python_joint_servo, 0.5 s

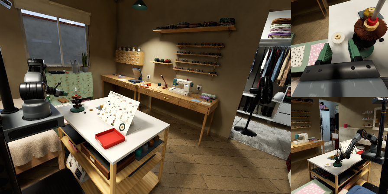R joints -73 59 86 -91 61 -38, 378 491 957, 92 2 -39, 2 -100 -1, 48. Torso joints 590. Base. Camera -70 -1037 1428, 72 62 -31, 67 -74 8
arm.servo_j([-1.281, 1.028, 1.503, -1.580, 1.071, -0.663])
arm.gripper.move(0.048)
torso.move(0.590)
base.move(0.000, 0.000, 0.000)

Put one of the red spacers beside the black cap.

arm.servo_j([-1.160, 0.797, 1.783, -1.613, 1.041, -0.619])
